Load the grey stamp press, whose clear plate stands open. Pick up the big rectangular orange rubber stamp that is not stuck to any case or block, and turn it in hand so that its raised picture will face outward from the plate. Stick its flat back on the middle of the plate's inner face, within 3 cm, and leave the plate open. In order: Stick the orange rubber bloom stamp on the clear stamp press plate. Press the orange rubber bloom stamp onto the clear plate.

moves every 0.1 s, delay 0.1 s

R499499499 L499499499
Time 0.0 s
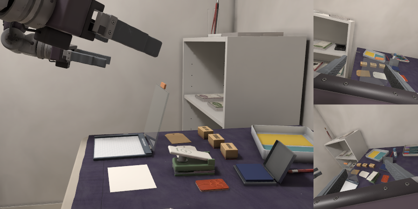C513 R490503379562530573571517432110e433421332 L463518486597523506506500400110e400439490

L502500496502502501500
L506501491504506502500
L513502481509513504500
L520504471515520507496
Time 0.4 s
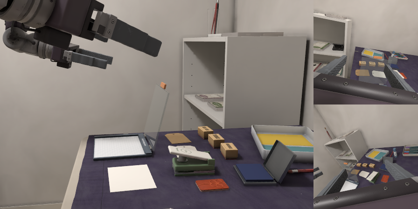C513 R490503379562530573571517432110e433421332 L464519484597525501500504400110e401439489

L525505463519525508500
L527504459522528507491
L527504458523529506500
L526504458524529504493
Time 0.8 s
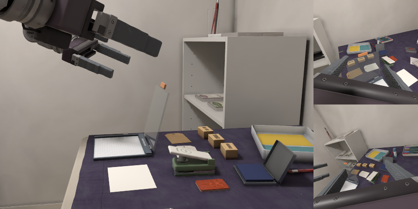C513 R490503379562530573571517432110e433421332 L476521469589539476463530412101e408433480

L526503458525528503500
L526504459525528501493
L526505459525528500500
L526507459525528499493
